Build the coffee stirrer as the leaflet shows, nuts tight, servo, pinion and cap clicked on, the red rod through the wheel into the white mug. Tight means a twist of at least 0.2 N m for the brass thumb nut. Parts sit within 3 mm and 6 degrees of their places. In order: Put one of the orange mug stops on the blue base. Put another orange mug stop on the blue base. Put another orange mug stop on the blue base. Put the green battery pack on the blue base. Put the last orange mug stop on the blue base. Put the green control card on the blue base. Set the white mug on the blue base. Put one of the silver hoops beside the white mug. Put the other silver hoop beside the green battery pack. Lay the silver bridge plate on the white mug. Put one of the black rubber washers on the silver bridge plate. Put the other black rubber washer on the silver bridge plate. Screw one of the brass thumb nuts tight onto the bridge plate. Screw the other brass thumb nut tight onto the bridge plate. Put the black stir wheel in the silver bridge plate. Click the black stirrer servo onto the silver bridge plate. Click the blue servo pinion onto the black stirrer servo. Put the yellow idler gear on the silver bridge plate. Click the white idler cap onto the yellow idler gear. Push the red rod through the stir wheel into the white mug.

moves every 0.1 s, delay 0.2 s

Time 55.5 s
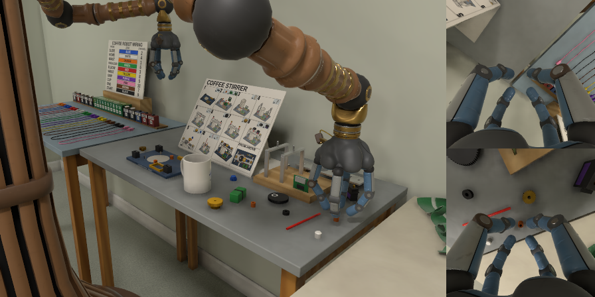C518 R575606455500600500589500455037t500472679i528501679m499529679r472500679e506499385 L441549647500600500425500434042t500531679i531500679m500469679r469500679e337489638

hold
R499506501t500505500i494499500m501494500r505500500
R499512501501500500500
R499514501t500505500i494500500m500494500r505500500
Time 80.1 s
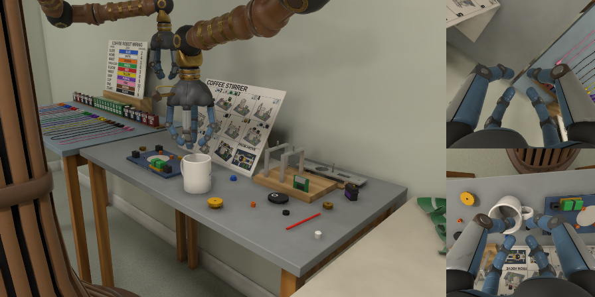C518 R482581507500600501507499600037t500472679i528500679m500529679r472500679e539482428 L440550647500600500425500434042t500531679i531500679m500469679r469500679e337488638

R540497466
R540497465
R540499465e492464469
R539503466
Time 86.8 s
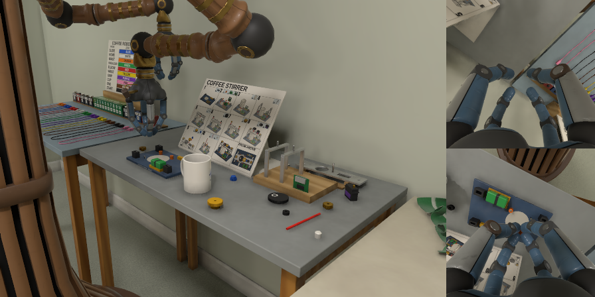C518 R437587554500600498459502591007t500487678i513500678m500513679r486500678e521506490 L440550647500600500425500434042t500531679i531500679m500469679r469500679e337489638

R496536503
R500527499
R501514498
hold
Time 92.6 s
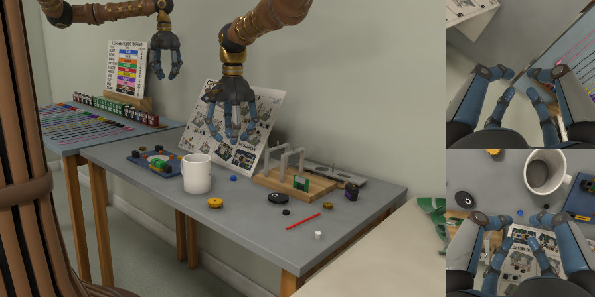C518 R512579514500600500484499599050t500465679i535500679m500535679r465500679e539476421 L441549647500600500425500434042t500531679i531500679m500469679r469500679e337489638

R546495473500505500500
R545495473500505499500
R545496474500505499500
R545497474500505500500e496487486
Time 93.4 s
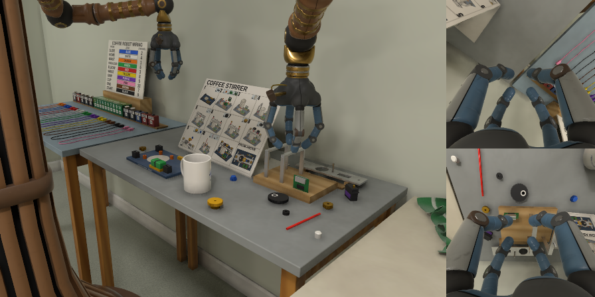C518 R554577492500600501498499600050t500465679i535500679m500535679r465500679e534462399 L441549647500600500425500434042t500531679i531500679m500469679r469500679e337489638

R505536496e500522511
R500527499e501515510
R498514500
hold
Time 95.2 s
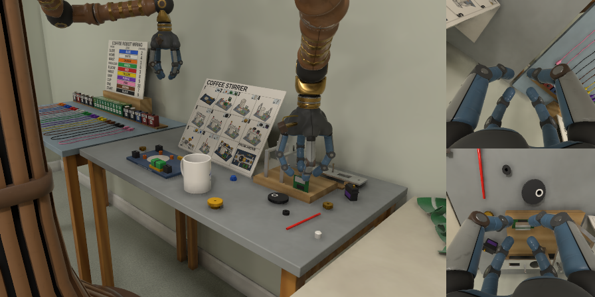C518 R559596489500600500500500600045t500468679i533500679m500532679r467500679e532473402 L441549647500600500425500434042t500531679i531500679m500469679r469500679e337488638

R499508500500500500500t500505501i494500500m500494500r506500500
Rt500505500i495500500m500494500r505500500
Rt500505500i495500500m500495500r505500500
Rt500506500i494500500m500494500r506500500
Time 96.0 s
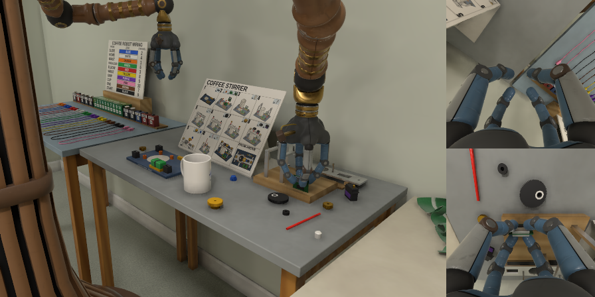C518 R559601490500600500500500600021t500479680i521500680m499520680r478500680e532477404 L441549647500600500425500434042t500531679i531500679m500469679r469500679e337488638

Rt500513493i484501490m502481489r519499490
Rt500511494i486503492r516497491
Ri489505494m505486493r513494493
Ri490506495m506487493r513493493
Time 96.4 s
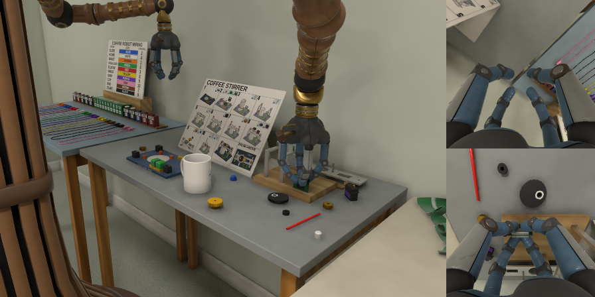C518 R559601490500600500500500600014t500482678i516497676m496516677r483504677e532477404 L441549647500600500425500434042t500531679i531500679m500469679r469500679e337488638

Ri490507495r513492493
hold
R499497500i490508494m507486492r513491492
R499486500
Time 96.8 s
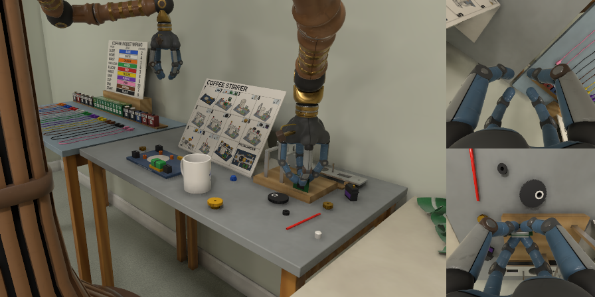C518 R559601490500600500500500600014t500482678i516497676m496516677r483503677e532477404 L441549647500600500425500434042t500531679i531500679m500469679r469500679e337488638

R499473500
R498460500i490509494m508487492r513489492e505475494
R496452500e506469494
R490451506
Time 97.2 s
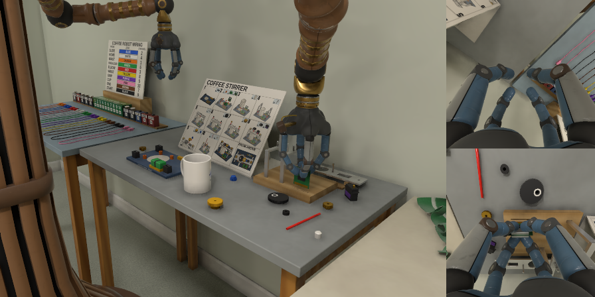C518 R559593490500600500500500600014t500482678i516497676m496516677r483503677e532474402 L441549647500600500425500434042t500531679i531500679m500469679r469500679e337488638

R480458514t499510494i490511494m509487492r513488492
R469472523
R460486529e510501520
R456498531e511509526
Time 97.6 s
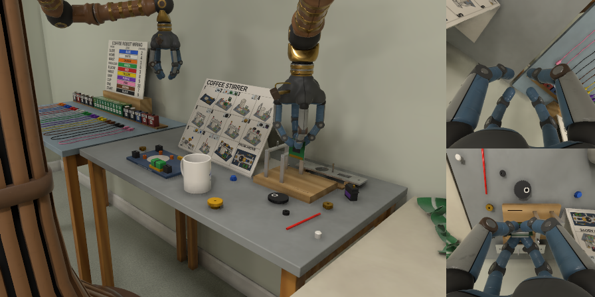C518 R553574494501600500500500600014t500482678i516497676m497516677r483503677e534462399 L441549647500600500425500434042t500531679i531500679m500469679r469500679e337489638

R456504530t499510494i490512494m510487492e510515528
R456508530e509519531
R457509530
R457509530t499510495m511486493
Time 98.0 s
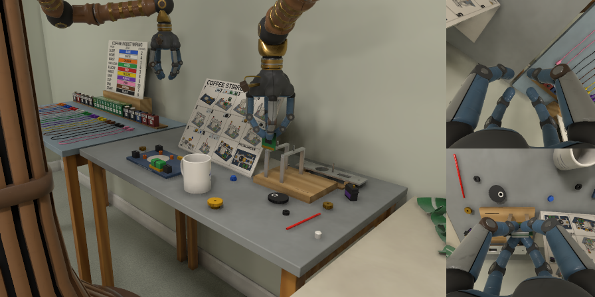C518 R534574507500600500500500600014t500482677i516497676m497516677r483503677e538465408 L441550647500600500425500434042t500531679i531500679m500469679r469500679e337489638

R457509530t499510495
R457510530t499511494m512486492
R457510529t499511494e502523541
R457509529t499511494e500522542
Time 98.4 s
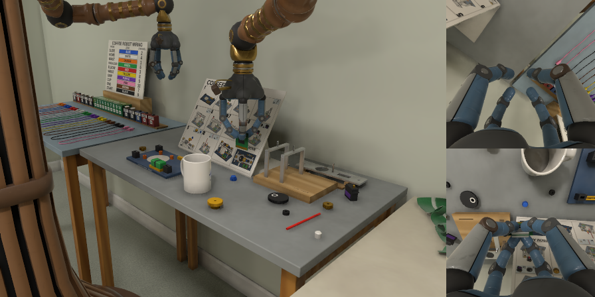C518 R515578521500600500500500600014t500482678i516497677m497516677r483503677e540475422 L441549647500600500425500434042t500531679i531500679m500469679r469500679e337488638

R458509529500501500500t499511494i489512494e497524543
R457509530t499511494e494526543
R457509530t499511494e492525544
R457510529t499511494e489524544
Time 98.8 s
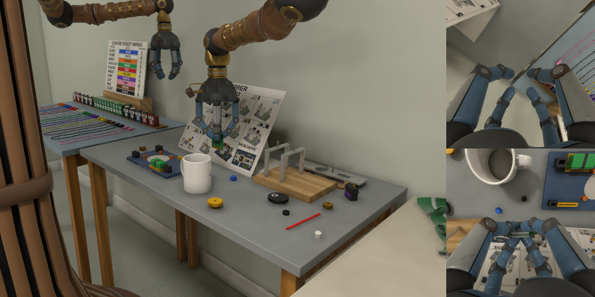C518 R496583534500600499501501600014t500482678i516497677m497516677r483503677e540485441 L440550647500600500425500434042t500531679i531500679m500469679r469500679e337488638

R458510529501500500500t498511494e487522543
R459511528t498511494e485521542
R463513525t498511494e483520538
R476517516t498511494
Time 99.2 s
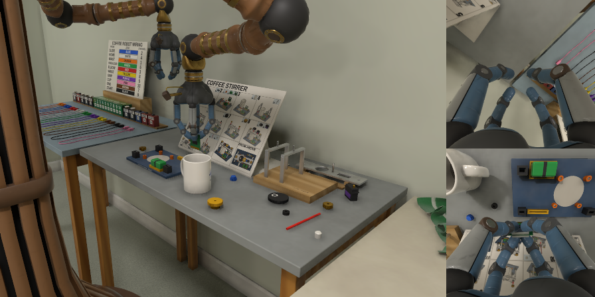C518 R477587547500600499501501600014t500482678i516497677m497516677r483503677e535496460 L440550647500600500425500434042t500531679i531500679m500469679r469500679e337488638

R491520506t498511494
R499513500t498511494
R500503498t498511494
Rt498511494
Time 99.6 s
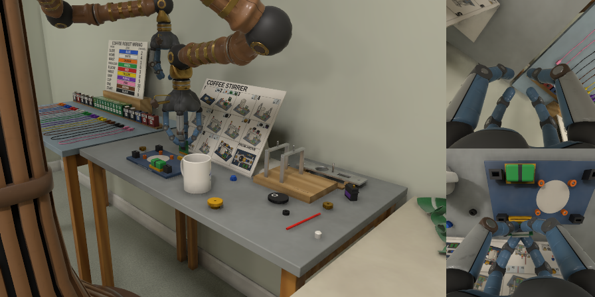C518 R468595554500600499501501600014t500482678i516497677m497516677r483503677e529503472 L440550647500600500425500434042t500531679i531500679m500469679r469500679e337488638

Rt498511494
Rt498511494
Rt498511494
R501500498t498511494
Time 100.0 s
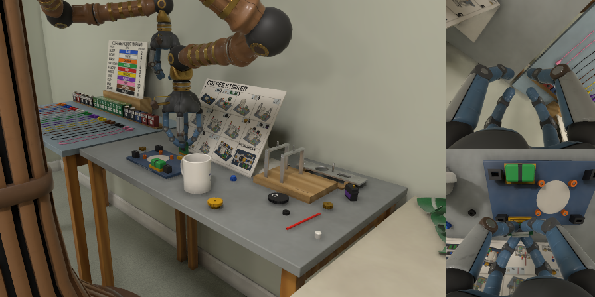C518 R468596553500600500501500600014t500482678i516497677m497516677r483503677e528504471 L440550647500600500425500434042t500531679i531500679m500469679r469500679e337488638

Rt498511494
R501499498t498511494
Rt498511494
Rt498511494
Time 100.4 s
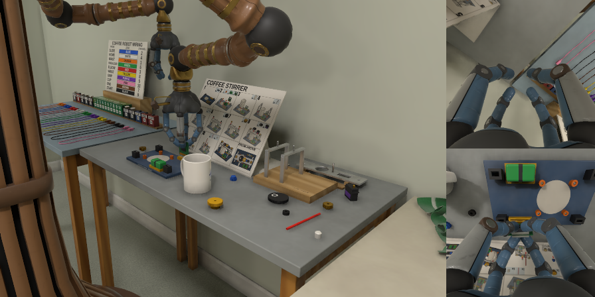C518 R468596553500600500501500600014t500482678i516497677m497516677r483503677e528504471 L440550647500600500425500434042t500531679i531500679m500469679r469500679e337488638

Rt498511493
R500501498500501500500t498511493
R500503498500503501500t498511494
R499504499500503501500t498511494
R499504499t498511494
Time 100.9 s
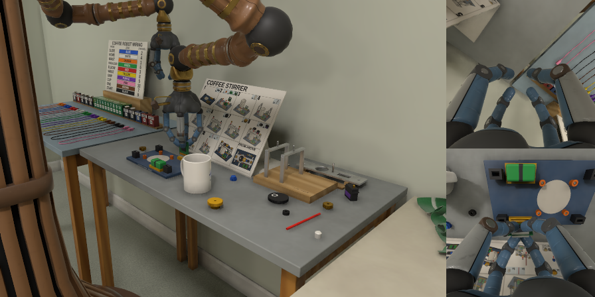C518 R469596553500600500502500600014t500482677i516497677m497516677r483503677e528504471 L440550647500600500425500434042t500531679i531500679m500469679r469500679e337488638

R499504499t498511494
R500504499t498511494
R500505499t498511494
R500505498t498511494
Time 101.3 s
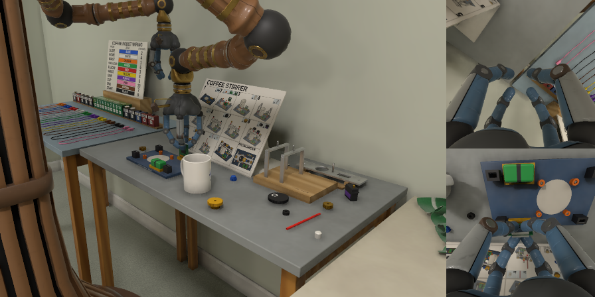C518 R468598553499600500504500600014t500482677i516497677m497516677r483503677e527506470 L440550647500600500425500434042t500531679i531500679m500469679r469500679e337488638

R500504498t498511494
R500503499t498511494
R500503499t498511494
Rt498511494i489512493r512488493
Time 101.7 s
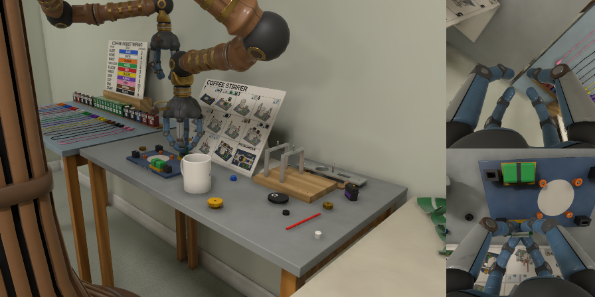C518 R468600553499600500504500600014t500482677i516497677m497516677r483503677e527506470 L440550647500600500425500434042t500531679i531500679m500469679r469500679e337488638

R500499499t498511494
Rt498511494
R500500499t498511494
Rt498511494
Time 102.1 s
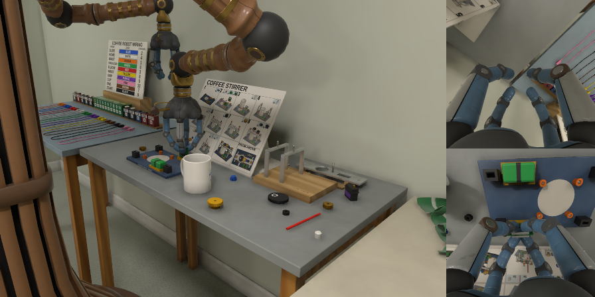C518 R468600553499600500504500600014t500482677i516497677m497516677r483503677e527507470 L440550647500600500425500434042t500531679i531500679m500469679r469500679e337488638

Rt498511494
Rt498511494
Rt498510494i490506494m506487492r512494493
Rt499505498i495504498m504494497r505496498
R500499498t500499500i500501500m501500500r500499500
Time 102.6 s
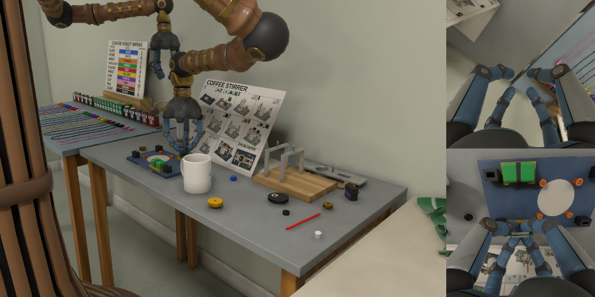C518 R468600553499600500504500600014t500482677i516497677m497516677r483503677e527507470 L440550647500600500425500434042t500531679i531500679m500469679r469500679e337488638

Ri501500500m500501500r499499500
Rt500498500i502501500m501502500r498499500
Rt500498500i503501500m501502500r498499500
R500499499t500496500i504501500m501504500r496499500
R500493499t500489500i513503501m503513500r488497500
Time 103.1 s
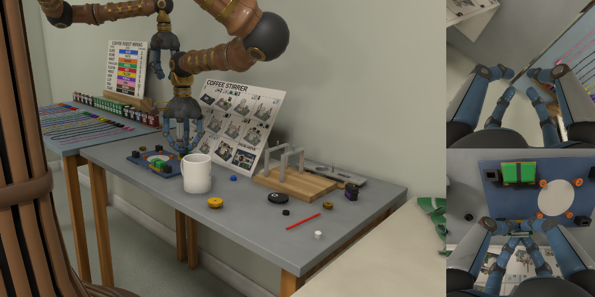C518 R468600553499600500504500600018t500480678i518496677m496518678r481504677e527507470 L440550647500600500425500434042t500531679i531500679m500469679r469500679e337488638

R500486499t500484501i517503502m503518501r483497501
R500480497500501500500t500482501i520502502m502520502r480498502
R501476494t500483500i519501501m501519501r481499501
R502474491500501500500t500483500i519500500m500518500r481499500
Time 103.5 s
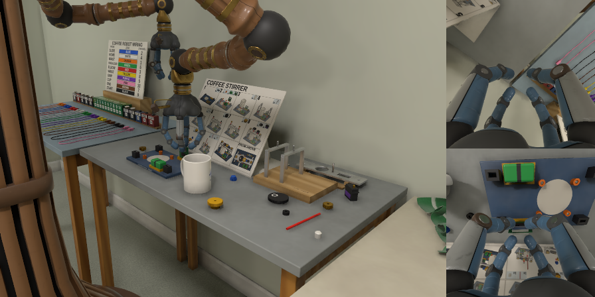C518 R468597553499600500504500600041t500469678i529499678m499529678r471501677e527506470 L440550647500600500425500434042t500531679i531500679m500469679r469500679e337488638

R503474488499501500500t500483500i519500500m500518500r482499500
R505479481499503500500t500486500i516500500m500516500r485500500e509489485
R508487473500504500500e508491475
R509493468500504500500e507493468
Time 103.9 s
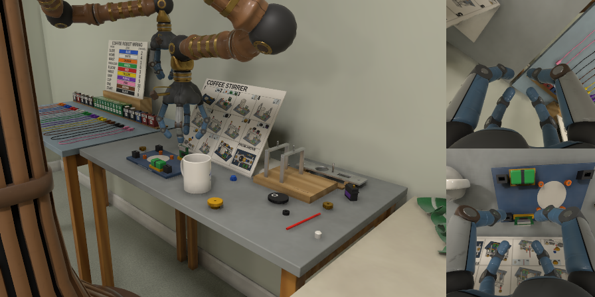C518 R469586550499600500506500600087t500446679i553500679m500552679r447500678e531502467 L440550647500600500425500434042t500531679i531500679m500469679r469500679e337488638

R510495466500505500500e505494467
R510497466499505500500
R510498467499505500500
R510498467499505500500
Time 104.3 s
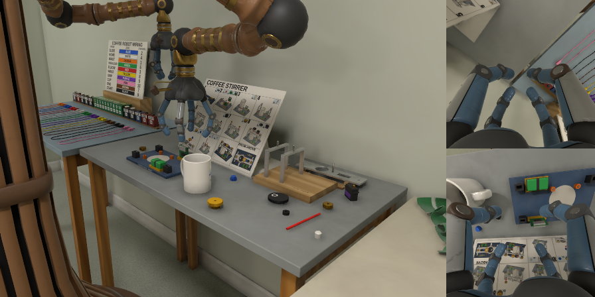C518 R473582537499600500513500599105t500438679i562500679m500562679r438500678e534498453 L440550647500600500425500434042t500531679i531500679m500469679r469500679e337488638

R509498466499504500500
R509498467500504500500
R509498468500505500500
R508499470499504500500
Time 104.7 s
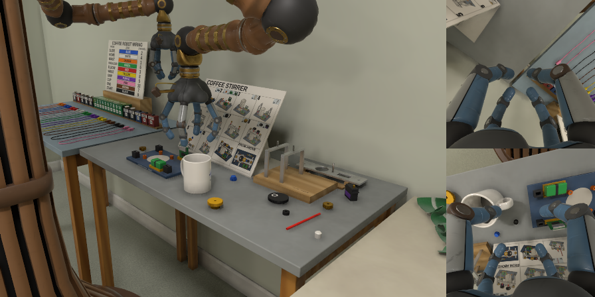C518 R478581522499600500520500598105t500438679i562500679m500562679r438500678e534495436 L440550647500600500425500434042t500531679i531500679m500469679r469500679e337488638

R508500474499504500500
R506502481500503500500
R503503485500502500500
R502502491
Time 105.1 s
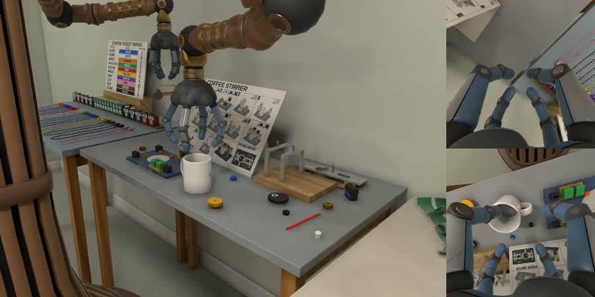C518 R482581510499600500527500596105t500438679i562500679m500562679r438500678e533491421 L440549647500600500425500434042t500531679i531500679m500469679r469500679e337488638

hold
R500500499
hold
Rt500501500i499500500m500499500r501500500
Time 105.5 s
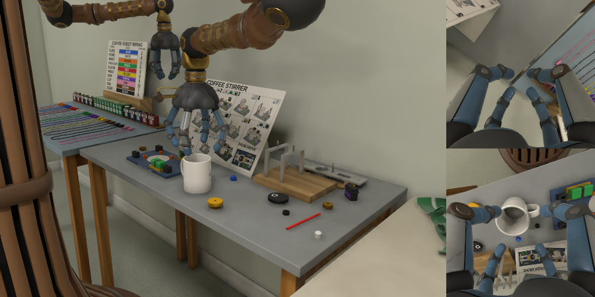C518 R484582506499600500528500596105t500438679i562500679m500562679r438500678e532490416 L441549647500600500425500434042t500531679i531500679m500469679r469500679e337488638

R499500499500503500500t500505500i495500500m500495500r504500500
R499501498500508499500e497505499
R500501497500513499500t500504500i495500500m500495500r504500500
R500501497500516500500t500503500i496500500m500496500r504500500
R499502497500517500500t500500501i500501500m500499500r500500501
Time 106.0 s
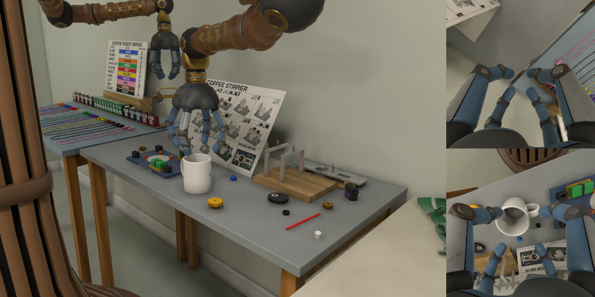C518 R484582506500600500534500594098t500442679i559500679m500559679r441500678e531491415 L441549647500600500425500434042t500531679i531500679m500469679r469500679e337488638

R499502497500518500500t500500501i500501500r501500500
R500502497500518500500t500499500
R500502497500518500500t500501499
R499502497499518499500
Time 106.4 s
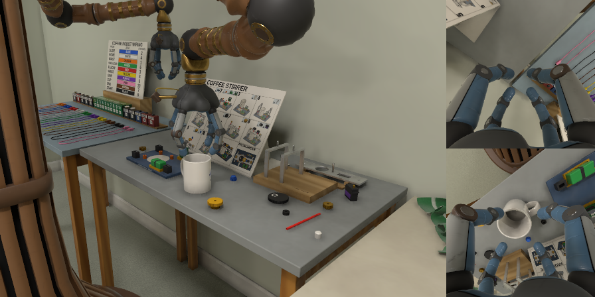C518 R484583504499600500557500582094t500443679i557500679m500556679r443500679e526497410 L440549647500600500425500434042t500531679i531500679m500469679r469500679e337488638

R499502497499518499500
R500502497500518500500
R500502497500518500500
R499502496500518499500
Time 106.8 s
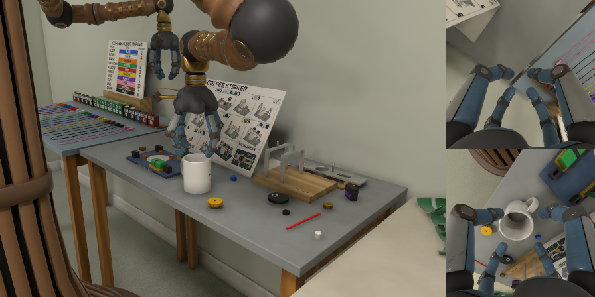C518 R484584504500600499578501563093t500444678i557501679m500557679r444500679e519503406 L440550647500600500425500434042t500531679i531500679m500469679r469500679e337488638

R500502497500518499500
R500502497500518500500
R500502497500518500500
R499503497500517499500
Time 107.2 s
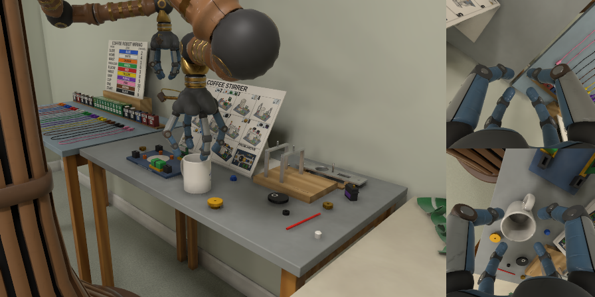C518 R484585502500600499592500538093t500444678i557501679m500557679r444500679e511510402 L440549647500600500425500434042t500531679i531500679m500469679r469500679e337488638

R499503497500517499500
R499506497500515500500
R500509498500512500500e496503500
R500514498500507500500e510494503
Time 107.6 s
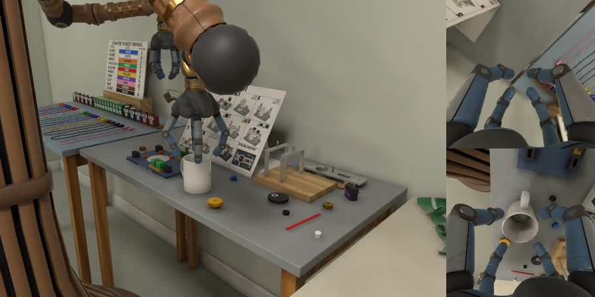C518 R484587501500600500599500511093t500444678i557501679m500557679r444500679e503515399 L440550647500600500425500434042t500531679i531500679m500469679r469500679e337488638

R500518499e511493504
R499513499e505498503
Re501499501
R499500499
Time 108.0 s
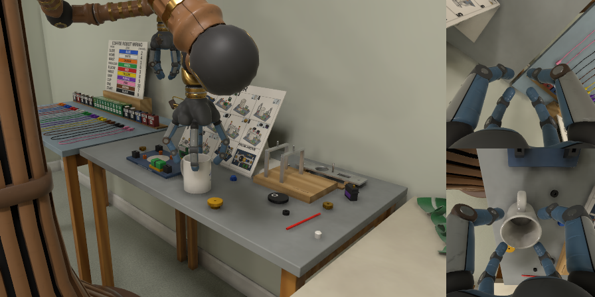C518 R484593501500600499600500499093t500444678i557501679m500557679r444500679e504515399 L440550647500600500425500434042t500531679i531500679m500469679r469500679e337488638

hold
hold
hold
R500501499t500503500i496499500m500496500r503500500
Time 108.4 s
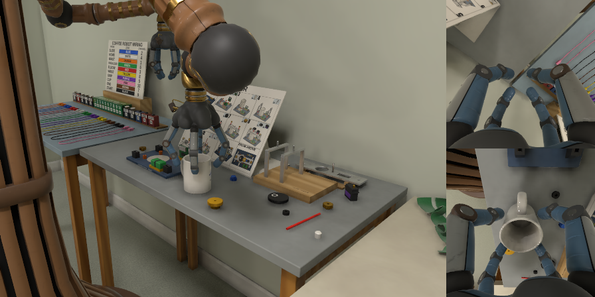C518 R484594501500600499600500500093t500444678i557501679m500557679r444500679e505514399 L440549647500600500425500434042t500531679i531500679m500469679r469500679e337488638

R500503499t500504500i495499500m500495500r504500500
Rt500504500m500495500r504500500
Rt500504500i495500500m500495500r504500500
Rt500504500i495500500m500495500r504500500
